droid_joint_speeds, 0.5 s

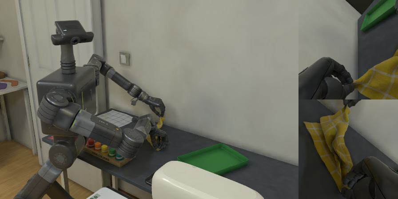R joints 62 -6 -93 79 38 -54 40, 372 230 15, 0 0 -100, 56 83 0, 5, tips 15 37 124, 21 57 125, 4 58 125, -12 57 122, -28 60 109. L joints 87 104 -118 121 10 -20 57, 366 472 101, 33 19 -93, -93 23 -28, 0, tips 16 -46 123, 21 -59 124, 7 -50 126, -13 -52 122, -28 -53 109. Torso joints 327. Base. Camera 512 -1208 831, -12 93 -35, 99 13 0

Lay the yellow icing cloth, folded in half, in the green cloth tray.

[-0.02, 0.04, 0.00, 0.09, -0.09, -0.08, 0.11, 0.91, 0.000, -0.002, 0.000, 0.000, 0.000, 0.000, -0.001, -0.003, 0.000, 0.000, 0.000, 0.000, 0.000, 0.000, 0.000, 0.25, -0.13, -0.36, -0.08, -0.42, -0.07, 0.36, 1.00, 0.000, 0.000, 0.000, 0.000, 0.000, 0.000, 0.000, 0.000, 0.000, 0.000, 0.000, 0.000, 0.000, 0.000, 0.000, 0.000, 0.000, 0.000, 0.000]
